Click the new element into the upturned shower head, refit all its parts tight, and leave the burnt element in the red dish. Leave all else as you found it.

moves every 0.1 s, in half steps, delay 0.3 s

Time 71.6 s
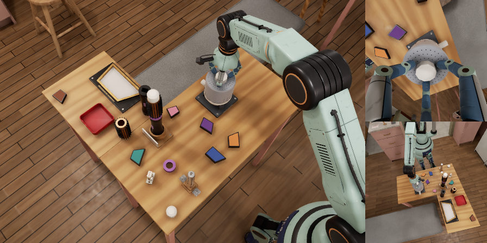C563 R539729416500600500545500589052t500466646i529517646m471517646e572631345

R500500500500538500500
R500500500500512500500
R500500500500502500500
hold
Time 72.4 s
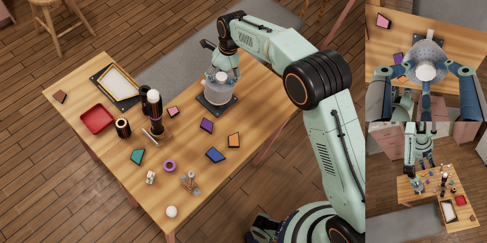C563 R539730416500600500590500544049t500468646i528517646m472516646e572631345

Rt500504500i497498500m503498500
Rt500499500i497498500m503498500
Ri497498500m504498500
Rt500505498i495497498m506496498
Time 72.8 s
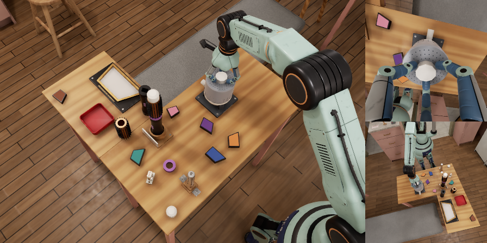C563 R539729416500600500590500544041t500472647i525514646m475515646e572631345

Rt500519493i480488490m521488490
Rt500529487i467481479m533481479
R500500500500494500500t500531484i464479474m536479474
R500500500500470500500
R500500500500438500500i465479475
R500500500500410500500i466479475m536480474
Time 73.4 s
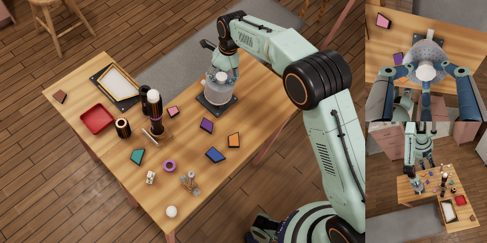C563 R539730416500600500589500545036t500474646i522513646m477513646e572631345

R500498500500394500500
R500498500500386500500
R500500500502384501500
R500500500502384501500
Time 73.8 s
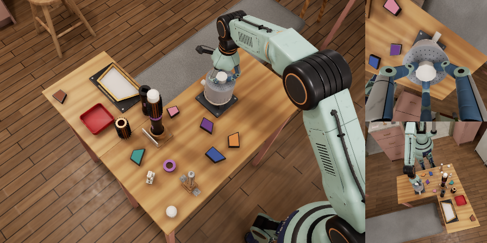C563 R539730416500600500556500583036t500474646i522514645m477513646e572631345

R502498501500384500500
R500498500500386500500
R500498500500386500500
R500498500500384500500
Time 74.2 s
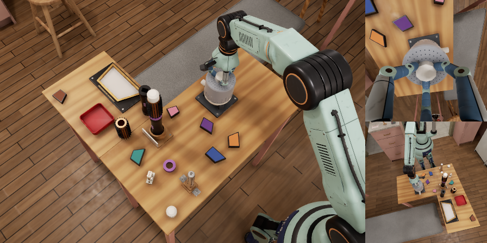C563 R539729416500600500461500592036t500474645i522513645m478513646e572631345

R500498500502382501500
R500498500502384501500
R502500501500384500500
R500500500500382500500
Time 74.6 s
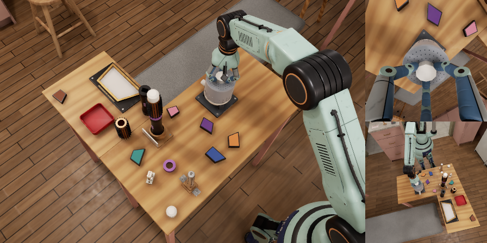C563 R539729416500600500408500540036t500474645i522513645m477513646e572631345

R500498500502384501500
R500498500502386501500
R500498500500384500500
R500498500500382500500m536481474
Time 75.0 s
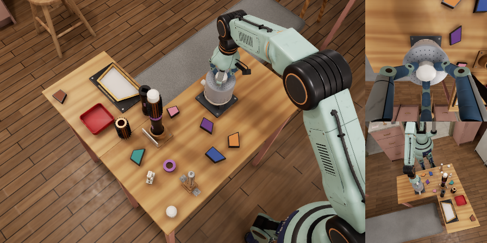C563 R539729416500600500411500455036t500474645i522514645m477513646e572631345

R500498500502388501500
R500500500502408501500
R500500500500428500500
R500500500500460500500
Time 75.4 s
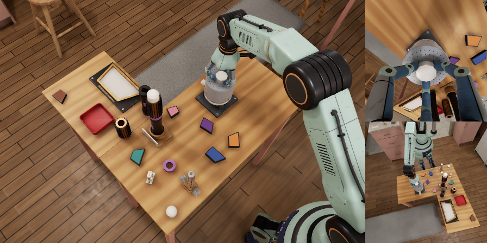C563 R539729416500600500477500403036t500474645i522514645m478514646e572631345

hold
hold
R500500500500502500500t500522489i472483483m529484482
R500500500500504500500t500508497i490494496m511494496
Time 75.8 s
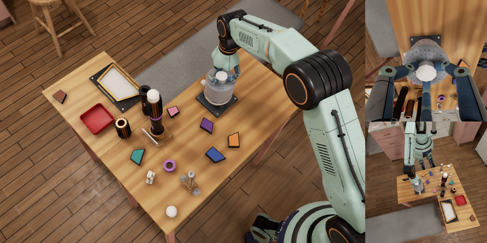C563 R539729416500600500520500402036t500474645i522514645m478514646e572631345

R500500500500506500500t500499500i501500500m499500500
R500500500500510500500t500497500i502502500m497501500
R502500501500534500500t500496500i503503500m496502500
R502500501500562500500t500497500i502502500
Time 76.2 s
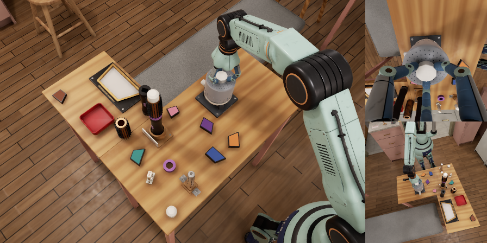C563 R539729416500600500518500402038t500473646i523514646m477514646e572631345

R500500500500588500500
R500500500500606500500t500499500i502501500m498501500
R500500500500614500500t500498500i503501500m498501500
R500500500499614502500
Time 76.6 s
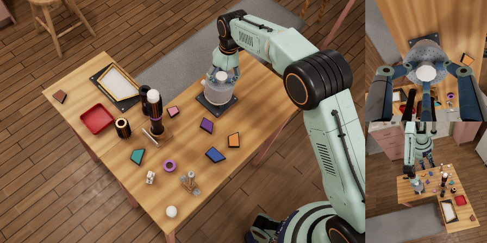C563 R539729417500600500485500401046t500469646i526516646m473516646e572631345

R500500500499614502500t500498501
R500500500498614499500i501500501
R500500500498614499500
R500500500500614500500m499500500
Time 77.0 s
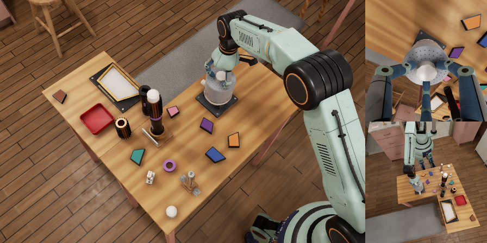C563 R539729416499600500415500447050t500467646i529517646m472517646e572631345

R500500500500616500500
R500502500500616500500
R500502500499614502500
R500502500499614502500
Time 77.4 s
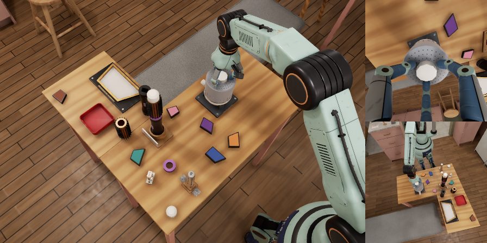C563 R539729416500600500404500529052t500466647i529517647m471517646e572631345

R499500502500616500500
R499500502498614499500i500502500
R500502500498612499500
R500502500500616500500i500501500
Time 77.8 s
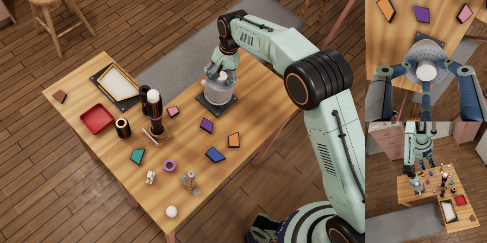C563 R539729416500600500471500596052t500466647i529516647m471517646e572631345

R500500500500616500500
R500500500500610500500
R500502500500594500500
R501502498500568500500
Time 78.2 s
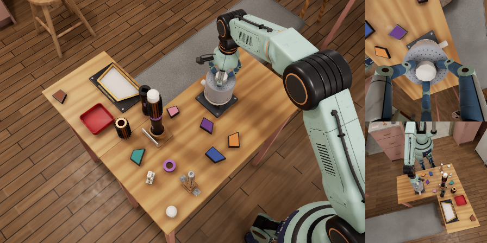C563 R539729416500600500554500584052t500466647i529517647m471517646e572631345

R501500498500538500500
R502500501500514500500
hold
hold
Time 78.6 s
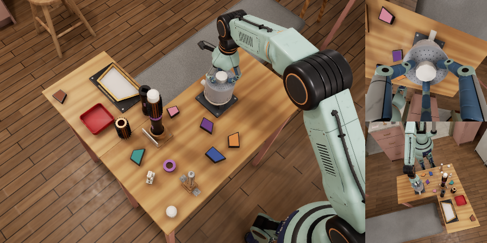C563 R539729416500600501588500547052t500466647i530517647m471517646e572631345

Rt500505500i496497500m504498500
hold
Rt500505500i496497500m504498500
Rt500505500i496497500m503498500
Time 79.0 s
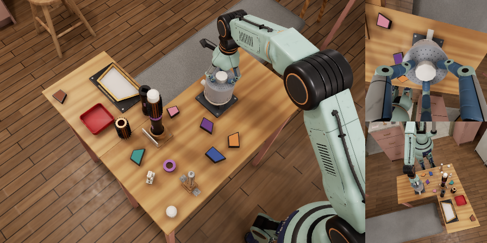C563 R539729417500600501590500544050t500467647i529517647m471517646e572631345

Rt500500499i496497500m503498500
Rt500499500i495497500m503498501
R500502500t500507498i493496497m506496498
Rt500520493i479488489m520488490
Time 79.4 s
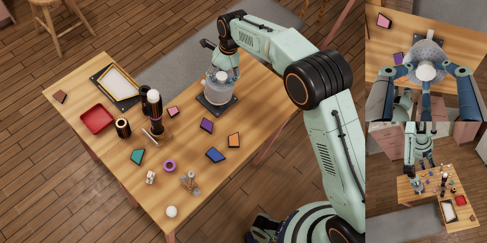C563 R539729417500600501590500545041t500470647i524513647m476514647e572631345

Rt500531485i467482478m533481478
Rt500533482i464479473m536479474
R500500500500496500500t500531483
R502500501500470500500
R502498501500438500500
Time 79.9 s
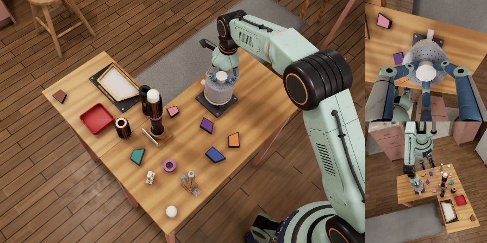C563 R539729416500600501589500545036t500474646i522513646m477514646e572631345

R500498500500410500500i465478474
R500498500500394500500
R502498501500386500500
R502498501500384500500
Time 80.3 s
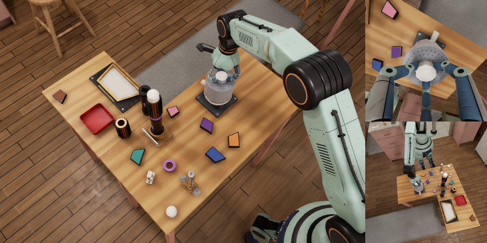C563 R539729416500600500555500583036t500474646i522513646m477513646e572631345

R502498501502386501500
R502498501502386501500
R502498501500386500500
R502498501501384498500
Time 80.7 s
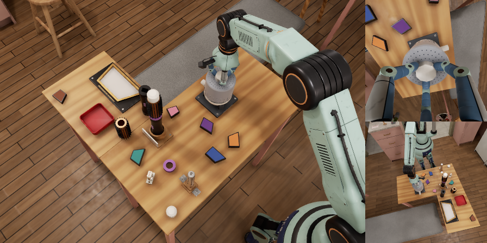C563 R539729416500600500483500598036t500474646i522513646m477513646e572631345

R502498501502384501500
R502498501502384501500
R502498501500386500500
R499498502500384500500
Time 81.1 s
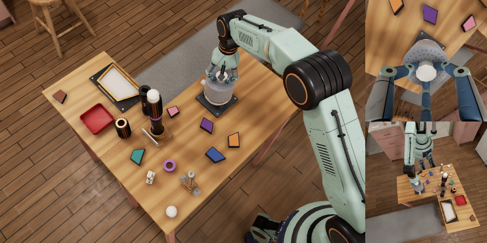C563 R539729416500600500409500541036t500474646i522513646m477513646e572631345

R499498502502386501500
R500498500502386501500
R500498500500384500500
R500498500500384500500
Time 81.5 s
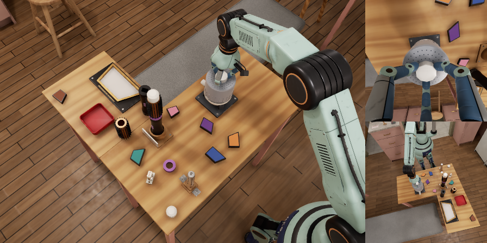C563 R539728416500600500406500467036t500474646i522513646m477513646e572631345

R500498500502386501500t500530484i466477474m536480474
R500498500502390501500
R500496500500406500500
R500494500500430500500
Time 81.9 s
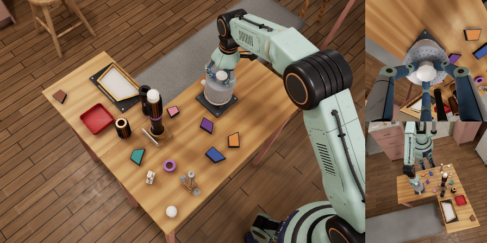C563 R539728416500600500465500406036t500474646i522513646m477513646e572631345

R500496500500460500500
hold
hold
hold
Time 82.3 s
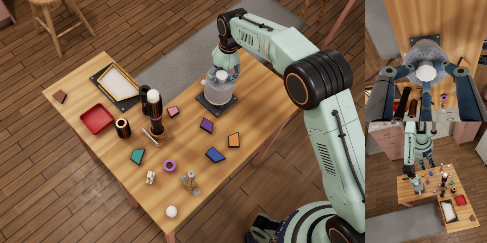C563 R539728416500600500519500402036t500474646i522513646m478514645e572631345

R500490500
R500476500
R500452500
R500430500
R503410502
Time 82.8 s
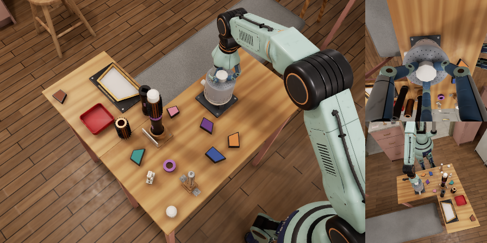C563 R539726416500600500519500402036t500474646i522513646m478514645e572630344

R511408509500502500500
R530430523500508500500
R552464540500514500500
R574506558500522500500
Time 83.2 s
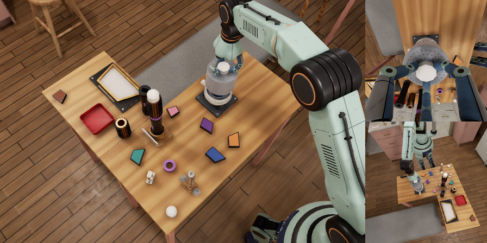C563 R540710417500600500518500402036t500474646i522513646m478514645e575625341

R585538566500530500500
R585562563500536500500
R580578560500538500500
R568590550500536500500
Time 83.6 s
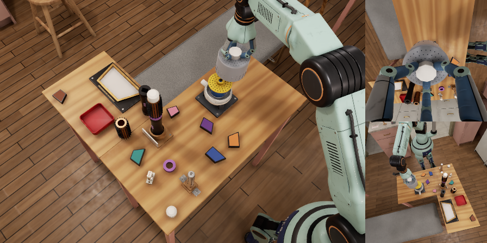C563 R555707428500600500502500400036t500474646i522513646m478514645e581629348

R558602542501532498500
R542604530501524498500
R528598519503516500500
R513576510503510500500
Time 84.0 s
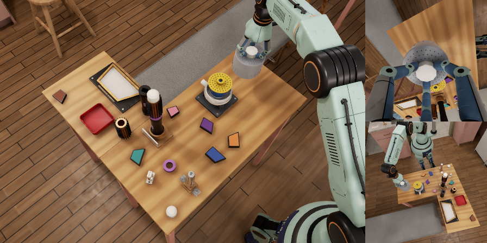C563 R569723439500600500478499403036t500474646i523513646m478514645e587642358

R505552504
R500530500
R500518500
hold
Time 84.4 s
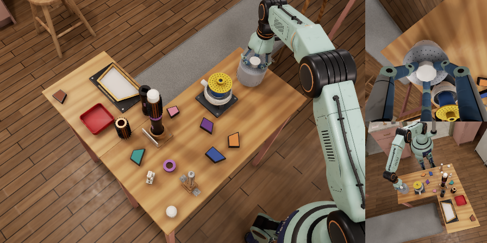C563 R574742443500600500467500406036t500474646i523513646m478514645e588652363

R500504500
Ri465478474m535478474
hold
Rt500523490i472483483m528482483
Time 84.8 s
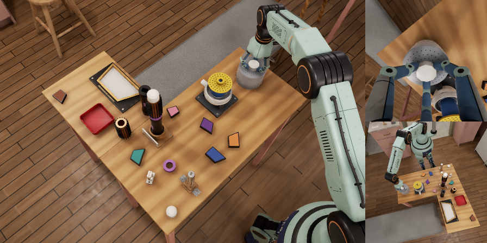C563 R574745443501600501467501406036t500474646i522513646m478514645e588652363

R500504500500502500500t500508497i489494496m510494496
R500504500500504500500t500499500i501500500m499501500
R500502500499506502500t500497500i502501500m498502500
R500500500t500496500i504502500m496502500
R500492500500502500500t500492500i507505500m493503500
R497474498t500492500i508506500
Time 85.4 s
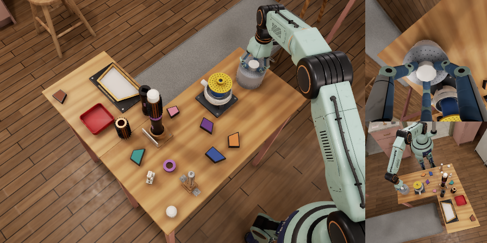C563 R574745443500600500465500406041t500472646i524513646m476516646e588652363

R481436485500506500500t500496500i505503500
R462404471500514500500i501501500
R436412453500526500500m499500501
R415438437499538502500
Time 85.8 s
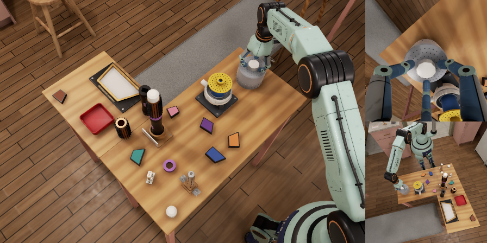C563 R572738442500600500462500407056t500464646i532518646m470518646e587648361

R404466428497544500500
R401488426497546500500
R409514432497538500500
R426532445500526500500
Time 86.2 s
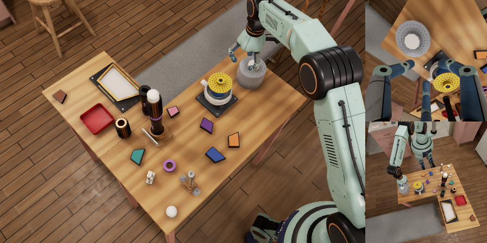C563 R556724429500600501440501420056t500464646i531518646m469518647e580634351

R453544466500514500500
R481548485499506502500
R497536498
R500520500
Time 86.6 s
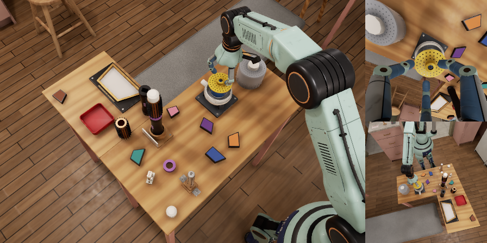C563 R540730417500600501424501435056t500464646i531518646m469518647e572632345

R500508500500498500500
hold
hold
hold
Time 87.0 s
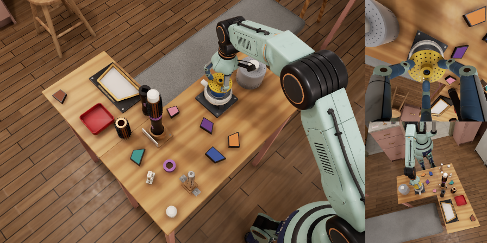C563 R539735417500600500424500435056t500464646i531518646m469518647e571634347

Rt500504501i497498501m505497500
hold
Rt500505500i496498500
Rt500506500i495497500m505497500
Rt500506500i495497500m505497500
Rt500505500i496497500m505497500
